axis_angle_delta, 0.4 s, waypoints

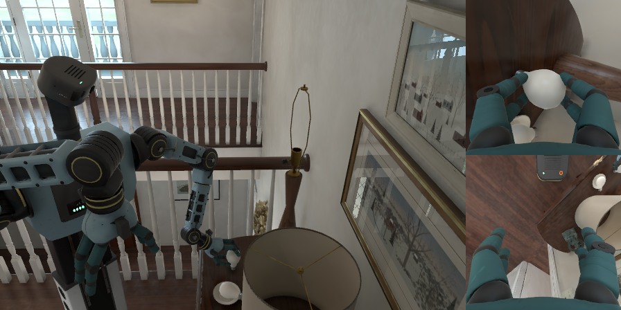R 492 -128 1475, 0 0 -100, 0 100 0, 112, tips 19 -66 131, 19 66 131, -19 66 131, -19 -66 131. L 238 463 850, 46 60 -66, 40 53 75, 45, tips 19 31 131, 19 -31 131, -19 -30 131, -19 31 131. Camera 951 -326 1973, -58 64 -51, 74 68 1

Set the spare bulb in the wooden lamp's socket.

right position: 0.0 0.0 0.0; rotation: 0.65 -0.64 -0.40 0.1
left position: 0.0 0.0 1.8; gripper: 3.0; thumb: 0.0 -0.8 -0.2; index: 0.0 1.6 -0.3; middle: 0.0 1.5 -0.3; ring: 0.0 -1.6 -0.4
